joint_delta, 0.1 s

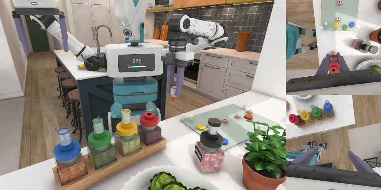R joints -5 136 35 80 -43 116 -161, 342 -376 408, 0 0 -100, 0 -100 0, 128. L joints 124 27 -99 89 -60 98 -1, 442 109 238, -1 0 -100, 89 45 0, 32. Torso joints 389. Base. Camera 1067 -139 500, -91 17 -39, 18 98 0

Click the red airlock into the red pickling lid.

R500500500500501500500500 L498422514422507508506491 B500500500
